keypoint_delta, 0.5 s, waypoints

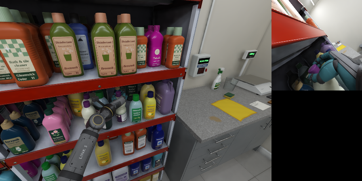R -93 325 542, -18 3 98, 98 -9 18, 25, tips 13 19 105, 20 57 106, 6 57 105. Base. Head -31 29. Camera 1586, 0 49 87, 100 0 0

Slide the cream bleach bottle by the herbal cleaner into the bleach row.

R532503577395498419349501445t504519495i499489497m500492497 B500500500 E501500
